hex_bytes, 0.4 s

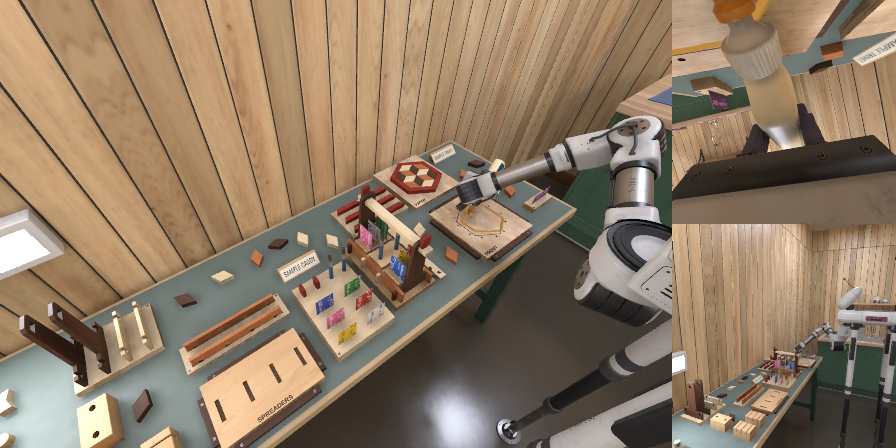R 496 707 867, 60 40 69, -75 -3 66, 37. Base. Camera 809, -3 72 69, 100 4 0

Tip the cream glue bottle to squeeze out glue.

78280B925800800800B86800800800
